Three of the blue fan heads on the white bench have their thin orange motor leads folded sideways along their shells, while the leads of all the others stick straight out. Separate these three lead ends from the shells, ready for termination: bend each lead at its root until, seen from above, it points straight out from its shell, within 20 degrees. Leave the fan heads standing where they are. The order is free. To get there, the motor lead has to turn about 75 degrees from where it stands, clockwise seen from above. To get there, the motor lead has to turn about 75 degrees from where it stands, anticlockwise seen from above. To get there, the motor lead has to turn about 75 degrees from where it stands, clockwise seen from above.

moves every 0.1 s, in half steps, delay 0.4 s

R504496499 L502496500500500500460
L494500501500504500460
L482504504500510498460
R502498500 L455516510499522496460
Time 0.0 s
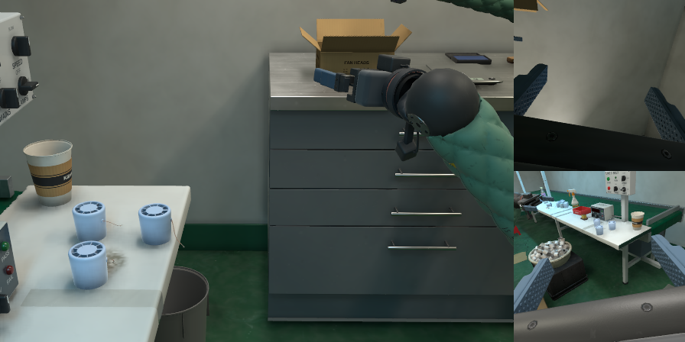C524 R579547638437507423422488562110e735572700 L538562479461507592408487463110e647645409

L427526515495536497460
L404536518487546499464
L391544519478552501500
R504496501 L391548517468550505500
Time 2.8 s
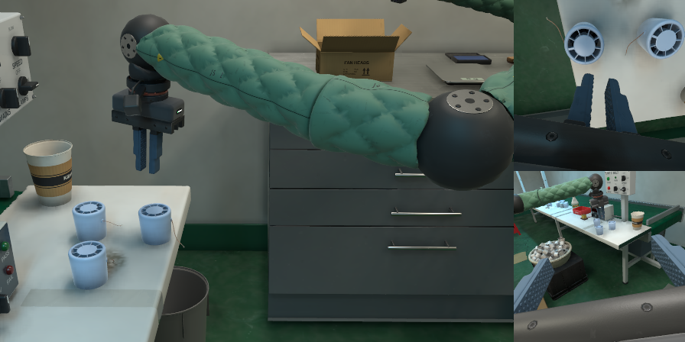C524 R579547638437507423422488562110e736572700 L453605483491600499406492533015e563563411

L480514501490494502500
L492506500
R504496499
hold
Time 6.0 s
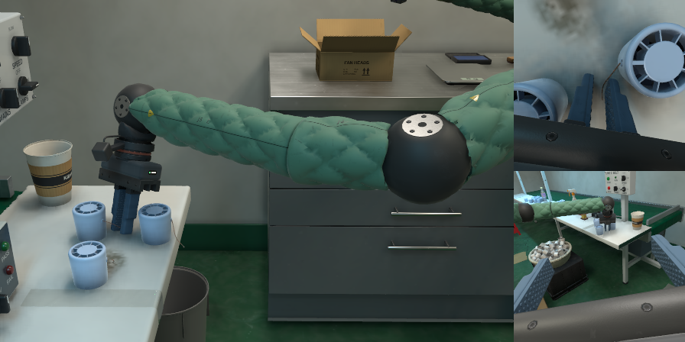C524 R579547638437507423422488562110e736572700 L440632479483594470422506563015e557575426

L501494487490548492500
L502496489490548492500
L500494490492548494500
L500492490490548494500
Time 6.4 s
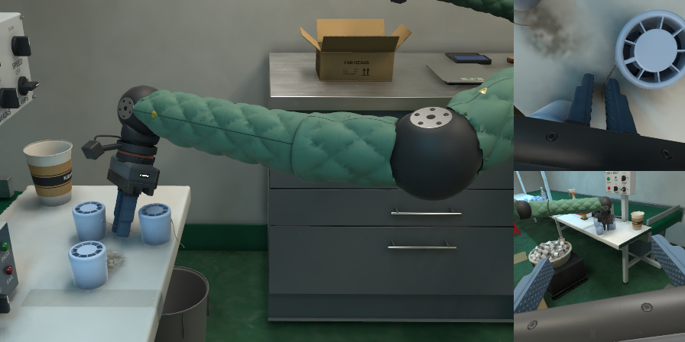C524 R579547638437507422422488562110e736572700 L440632476478594472452515587015e558571422

L500492490490548492500
L500496492490546492500
L498496490490544494500
L498496492491538496500
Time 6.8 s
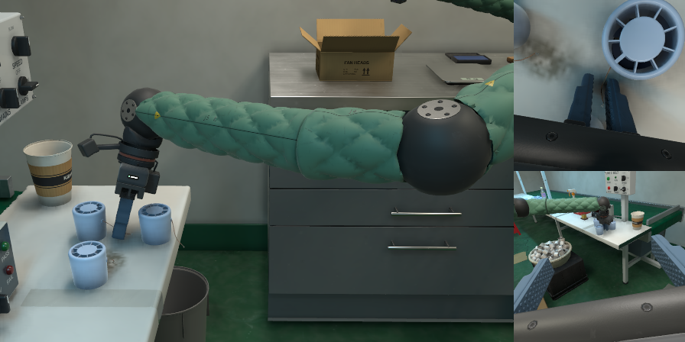C524 R579547638437507422422488562110e736572700 L440631474474593474485523596015e559568418

L499494496493528497500
L500494498498516499500
hold
hold
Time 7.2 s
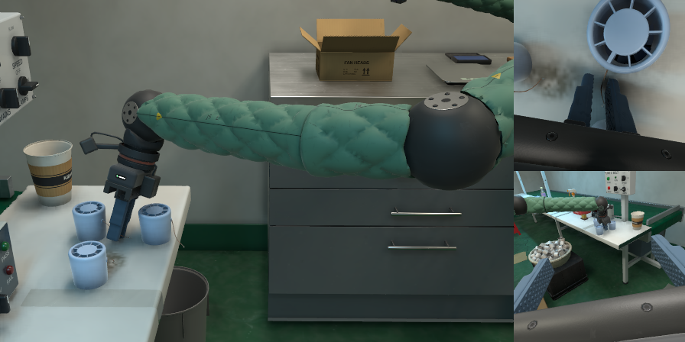C524 R579547638437507423422488562110e736572700 L439631472470592476517530594015e560565415

hold
hold
L504494499
L506492499
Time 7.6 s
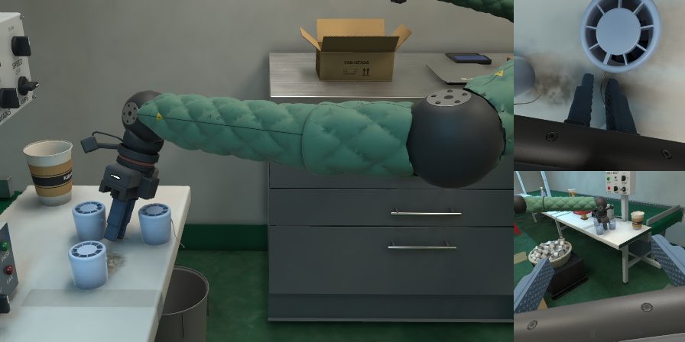C524 R579547638437507423422488562110e736572700 L439631472469592477527531591015e561564414

L506490499
hold
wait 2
L507486503
L510472506
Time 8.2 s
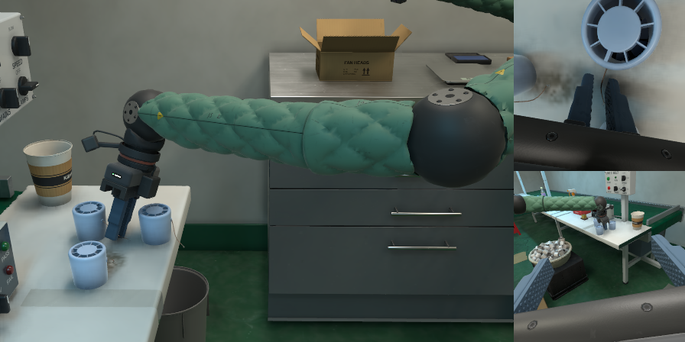C524 R579547638437507423422488562110e736572700 L439631472469592477527531591015e561563414

L512452507
L514436509500504498500
L518422508497522486500
L516418500496542474500
L510434479500560463500
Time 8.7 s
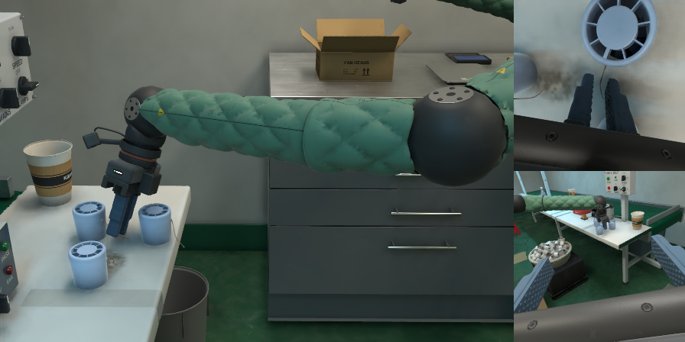C524 R579547638437507423422488562110e736572700 L440628473469592477527531591015e561562413

L502458454501570461500
L494494431504568464500
L490514420505560470500e488510519
L491520436505542478500e490510521
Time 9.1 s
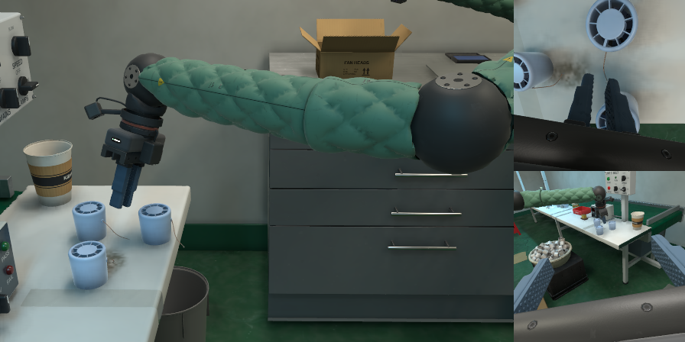C524 R579547638437507423422488562110e736572700 L443615474474594480542530586015e561558412

L496512458504526489500e492516518
L499504480501512496500e488518521
hold
L503496497500500500500
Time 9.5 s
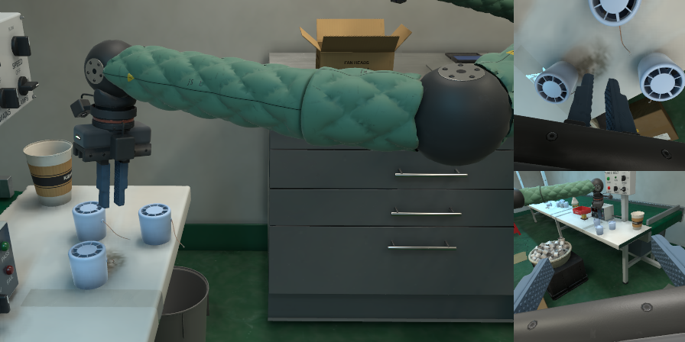C524 R579547638437507423422488562110e736572700 L441612462493599491582511556015e560555412

L504496499
L504498499
L504508501500502500500
L506520499500504500500
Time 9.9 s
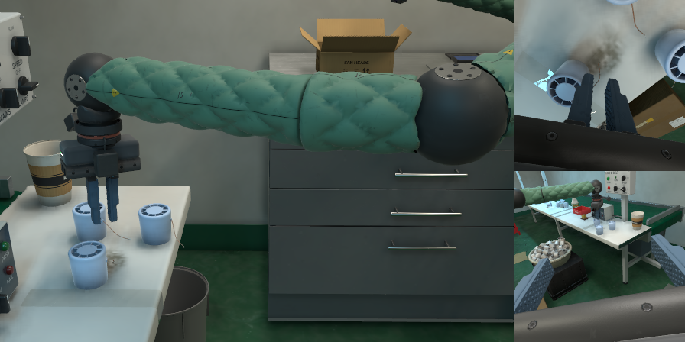C524 R579547638437507423422488562110e736572700 L440614456497600493589506546015e560555413

L504536499
L503546497500502502500
L503550497
L503544495
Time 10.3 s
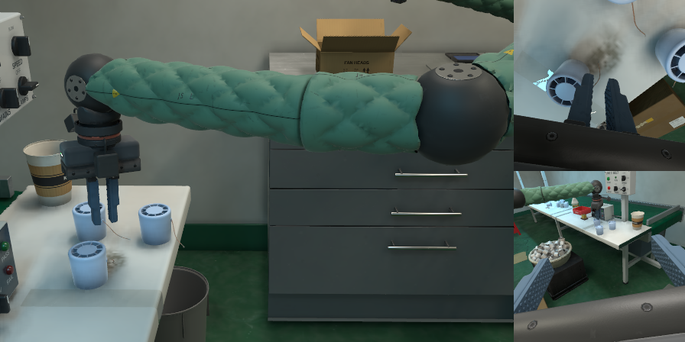C524 R579547638437507422422488562110e736572700 L440615456497600493589506546015e560555412

L503538497500500500500
L503532497
L501520498
L502510500500502500500
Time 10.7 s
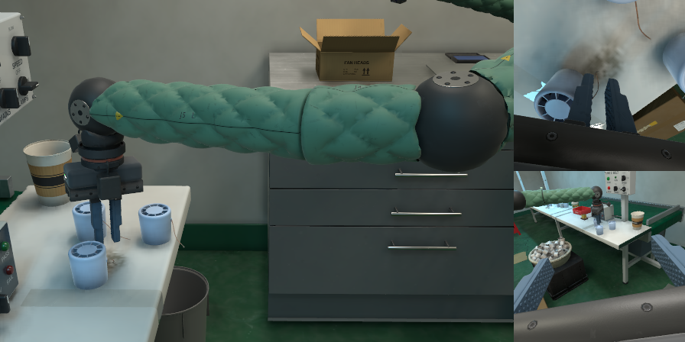C524 R579547638437507423422488562110e736572700 L441625456497600493590506544015e561558413

L508502498498504500500
L513498495496510501500
L519494492494518501500
L522494489494526501500
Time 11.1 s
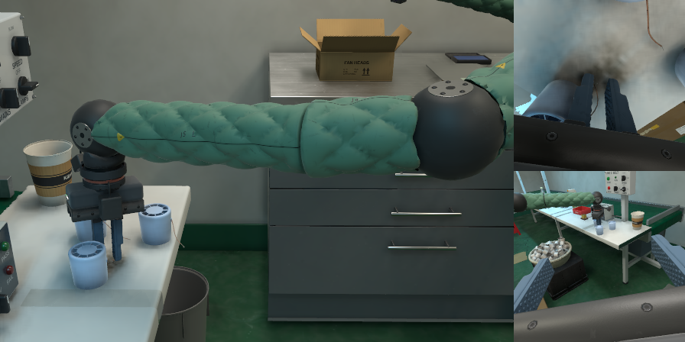C524 R579547638437507423422488562110e736572700 L441632455497600493590505544015e560561414

L524492486492532502500
L525492484490536500500
L525494484485540499500
L521494483485544499500
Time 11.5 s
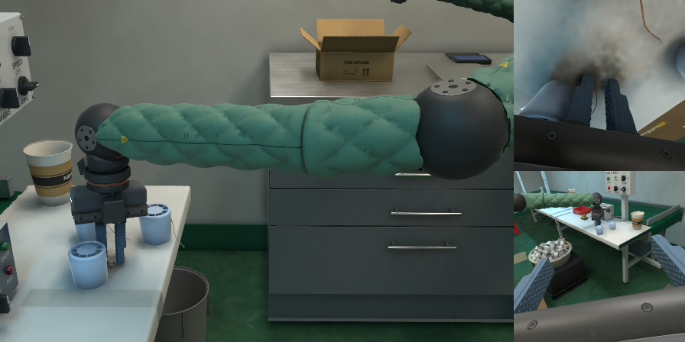C524 R579547638437507422422488562110e736572700 L442633455497600491593507537015e561560412

L519494483485546499500
L516494482485546499500
L515496484485544497500
L512494483483546498500
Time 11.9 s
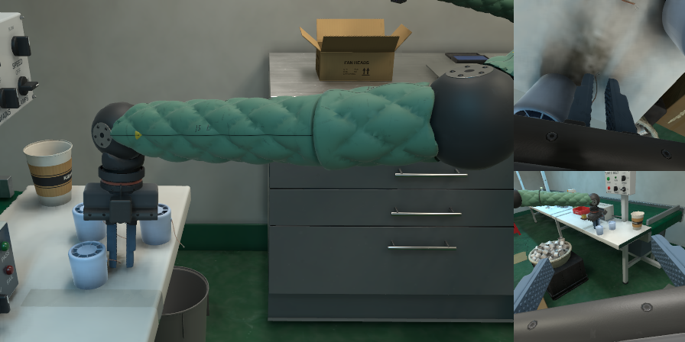C524 R579547638437507423422488562110e736572700 L447633452493599485599509513015e564554407

L509494486483546496500
L509496484483544496500
L507496484483544496500
L507494486485540495500
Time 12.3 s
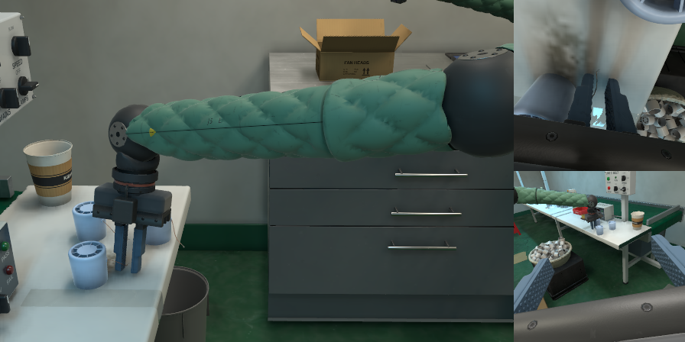C524 R579547638437507422422488562110e736572700 L450632449488597477598507479015e566549403

L504494491489530496500
L503494493493520497500
hold
L504494499498502500500
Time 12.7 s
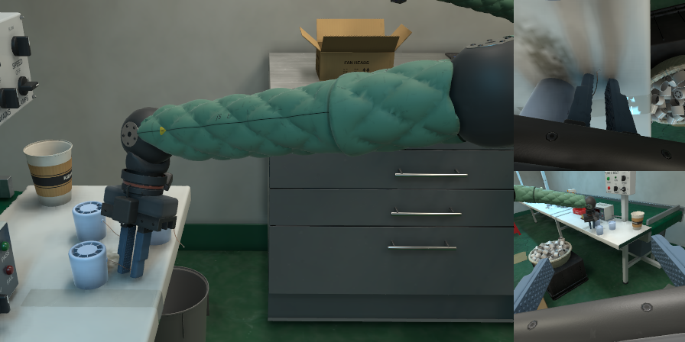C524 R579547638437507422422488562110e736572700 L451632446483594471588501452015e567545401

hold
hold
L503484503
L504470507
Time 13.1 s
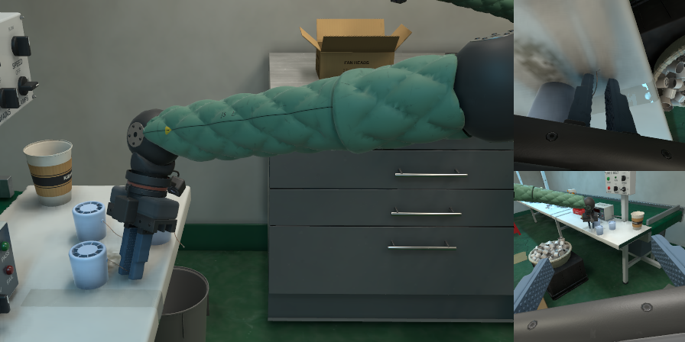C524 R579547638437507423422488562110e736572700 L451632444480593468577494436015e568544400

L507448513502498501500
L510434516507490504500
L513426522523468511500
L516432525539444520500
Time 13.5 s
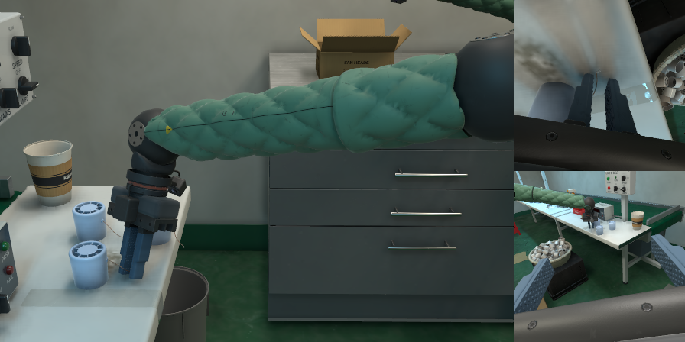C524 R579547638437507423422488562110e736572700 L451632444480592467577494436015e568544400

L520440532550428521500
L527456539553424516500
L538472551554424510500
L549482563555422506500
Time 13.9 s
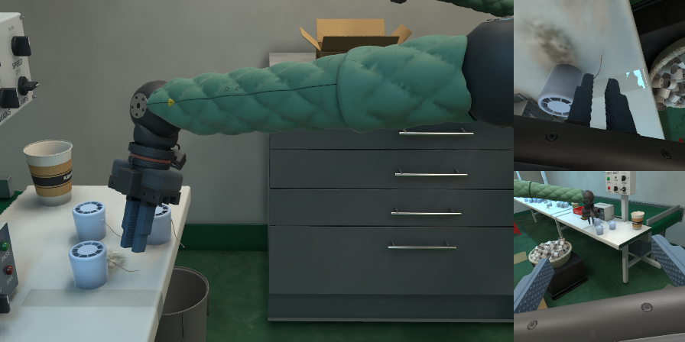C524 R579547638437507422422488562110e736572700 L453620448479594472582501443015e569538398

L561494578555424500500
L571502586554426496500
L576508589549434491500e508496492
L573508584543442490500
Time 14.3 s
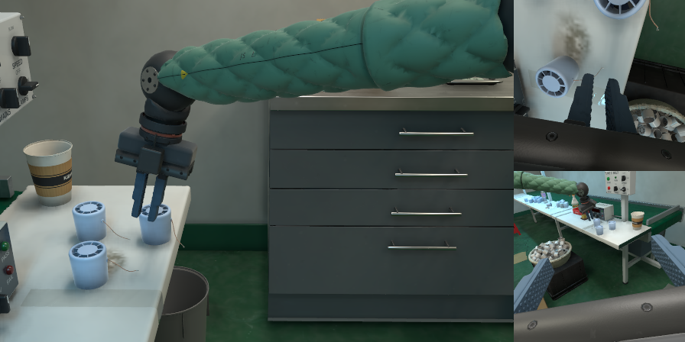C524 R579547638437507423422488562110e736572700 L458611456476597494597524496015e575524393

L556508565533458490500
L539504542521474493500
L519500522511488495500
hold
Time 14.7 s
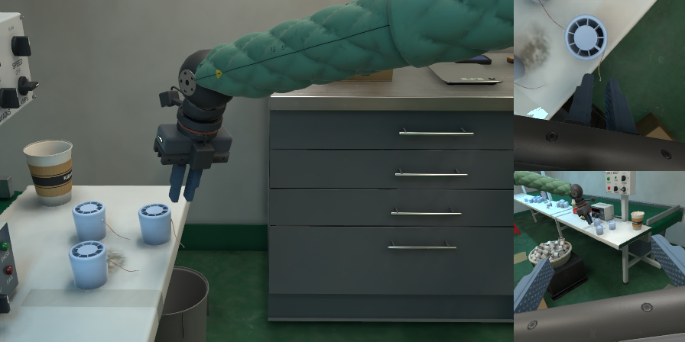C524 R579547638437507422422488562110e736572700 L471612473475595516584513552015e579516390

hold
hold
L497498488
L491500478
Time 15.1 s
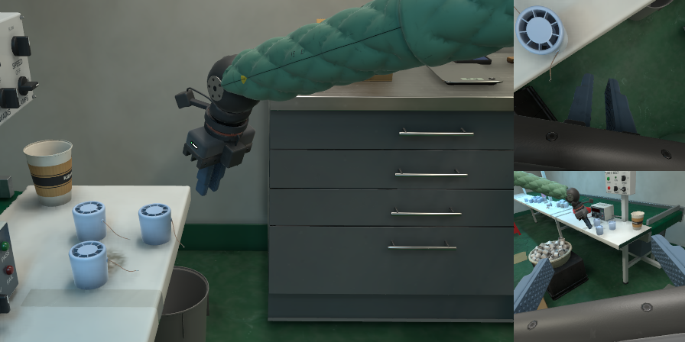C524 R579547638437507422422488562110e735572700 L479613483474593526571499571015e581515389

L481504463
L476510456
L471518455
L473526463500502502500
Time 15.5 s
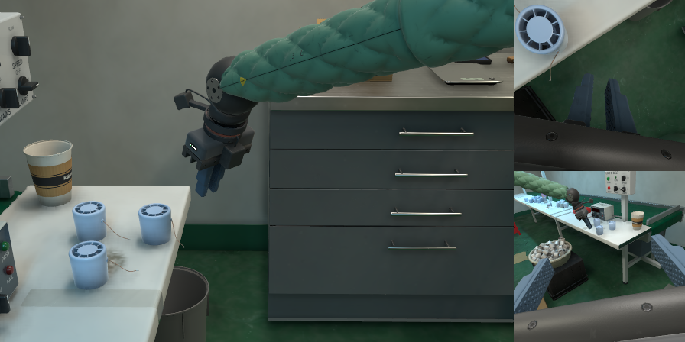C524 R579547638437507423422488562110e736572700 L478614481475593527571499571015e581515389

L477534470
L481538482
L486538493
L489540498
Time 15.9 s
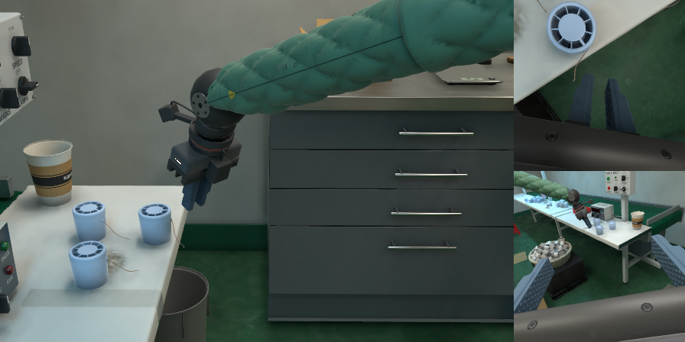C524 R579547638437507423422488562110e736572700 L473617473475593527571499570015e581515388

L492534502
L493528506
L497518507
L499510504500498500500
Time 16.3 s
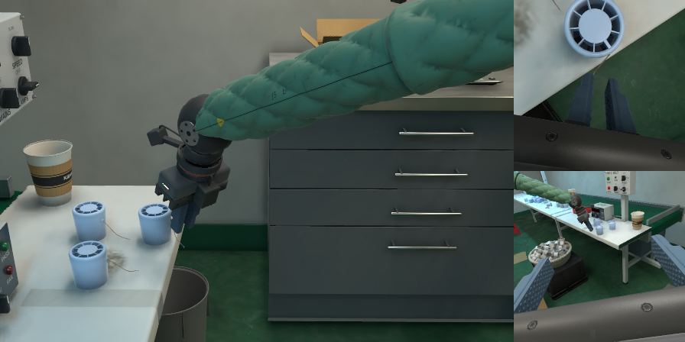C524 R579547638437507423422488562110e736572700 L468626470475593528572499570015e578520390

L502500501502492500500
L505498503502484500500
L507494504502470500500
L510496506501458498500
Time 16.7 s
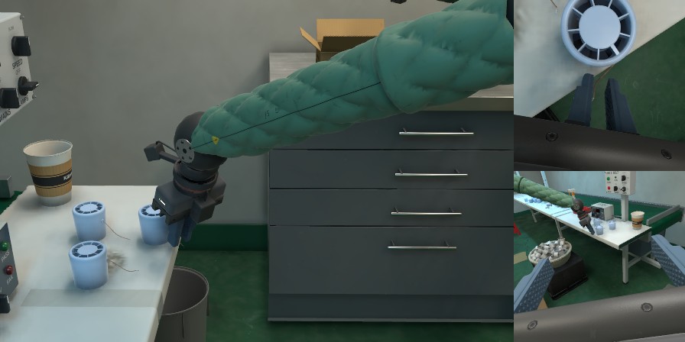C524 R579547638437507422422488562110e736572700 L467632471475593527571499570015e576524391

L507494504503452497500
L508494506504452499500
L508494506504452499500
L508496506504450499500
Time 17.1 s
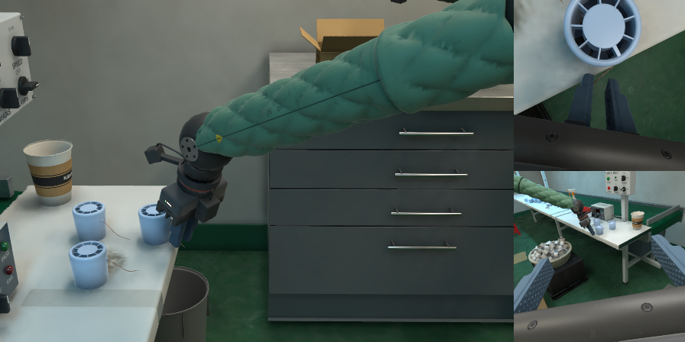C524 R579547638437507423422488562110e736572700 L467632472471593524560497580015e576524392

L508496506504450499500
L506494509504450499500
L506494509504452499500
L506496509504450499500
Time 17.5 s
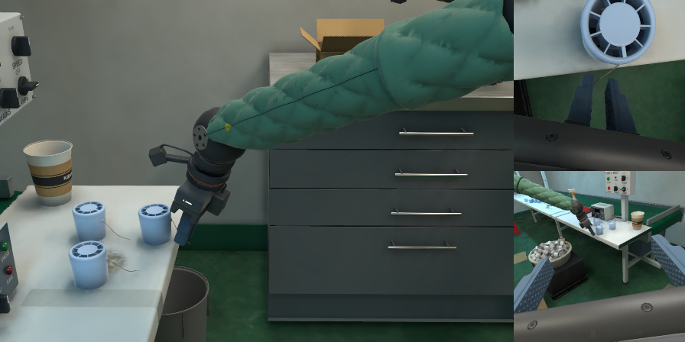C524 R579547638437507423422488562110e736572700 L469632473466593516529494596015e576524392

L506496507504450499500
L504496507504452499500
L504494509504452501500
L504496509504452501500
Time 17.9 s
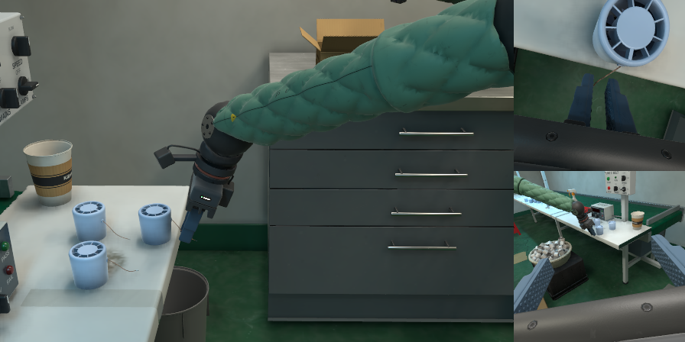C524 R579547638437507423422488562110e736572700 L469632475463593507499492600015e575526393

L502494508504454501500
L502496508502456501500
L501494506502466501500
L503496503502478501500
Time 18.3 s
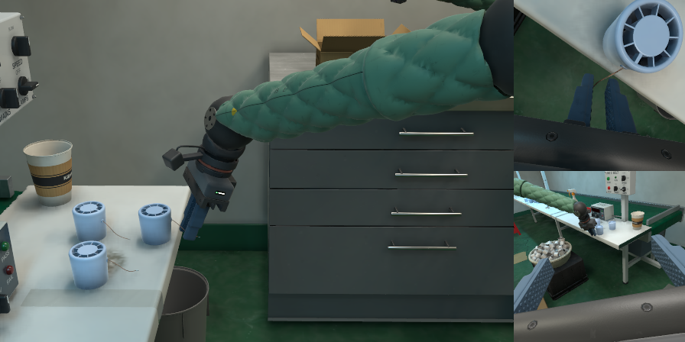C524 R579547638437507423422488562110e736572700 L470632476463593495460488591015e573531394

L502496500500490500500
hold
hold
hold
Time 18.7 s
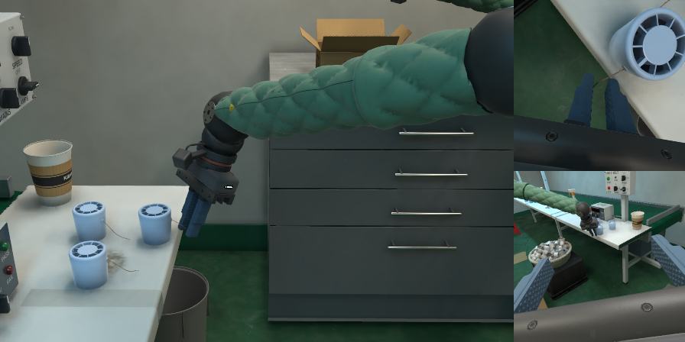C524 R579547638437507423422488562110e736572700 L470632478465593487437486576015e571536397

L506484501
L511470502
L513448501
L515432503500500500540
L513420503502498501540
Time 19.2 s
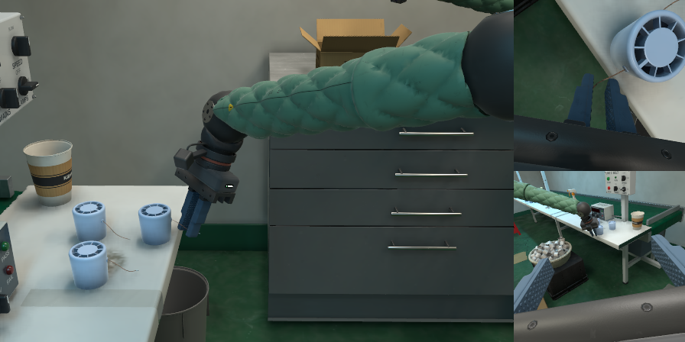C524 R579547638437507423422488562110e736572700 L470632478465593486435487575015e570537397

L513414503504498501540
L511406504506498501540
L511400502506498501540
L515394503508498500530e515480486
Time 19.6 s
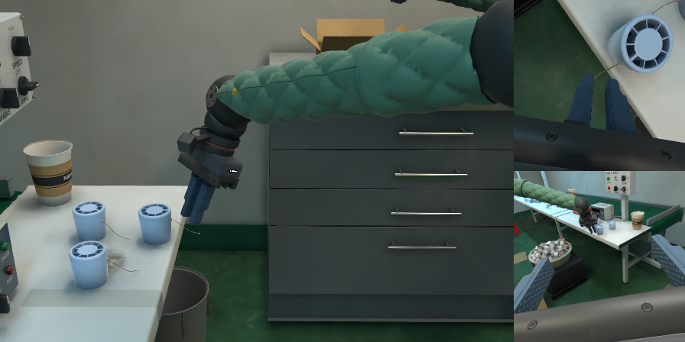C524 R579547638437507422422488562110e736572700 L471625478465593486435487575015e572533395

L521398501513498501500e517478486
L529430501515496501500e519474485
L533472499515496501500e518476488
L524496498e505494497
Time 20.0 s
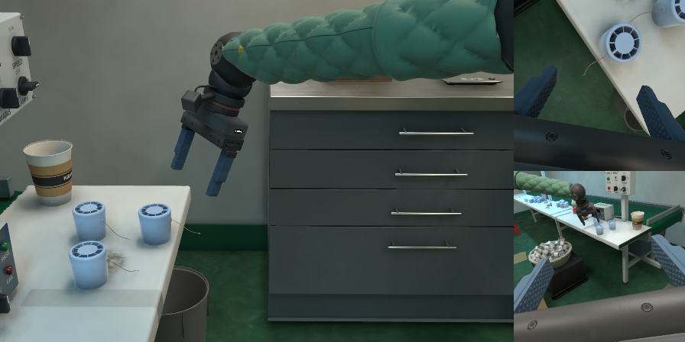C524 R579547638437507422422488562110e736572700 L474605479465593489434483573099e575524392

L510498500504498501500e498506500
Le488512509
hold
hold
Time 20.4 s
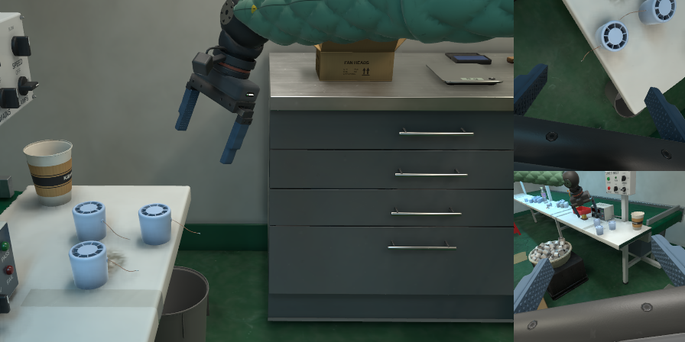C524 R579547638437507422422488562110e736572700 L478591479464593496433477570110e582516388

hold
hold
hold
hold
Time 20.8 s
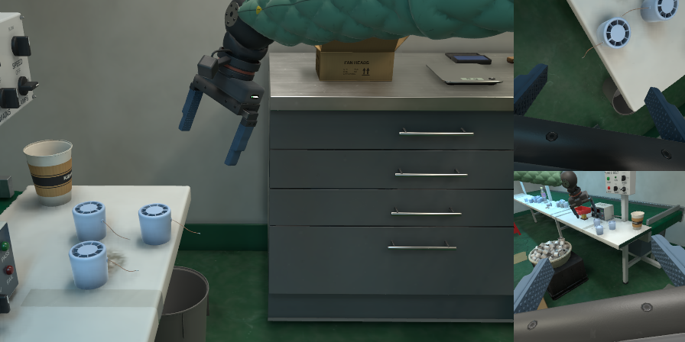C524 R579547638437507422422488562110e735572700 L479592479464593498432475569110e582515387

hold
hold
hold
hold
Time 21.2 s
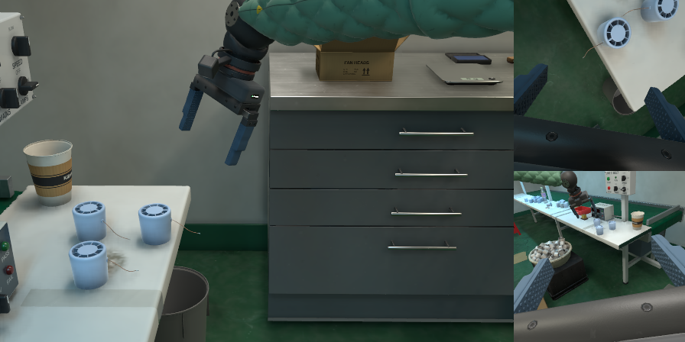C524 R579547638437507422422488562110e735572700 L480592479464593498432475569110e582515387

hold
hold
hold
hold
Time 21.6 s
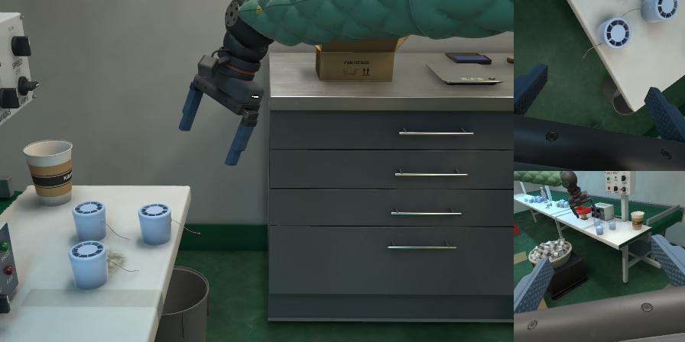C524 R579547638437507422422488562110e735572700 L480592479464593498432475569110e582515387

done
